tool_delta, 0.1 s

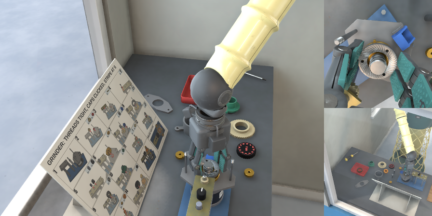R 83 637 560, 1 100 0, 95 -1 33, 55. Base. Camera 760, -3 63 78, 100 5 0

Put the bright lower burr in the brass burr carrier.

R500500503500500500491 B500500500
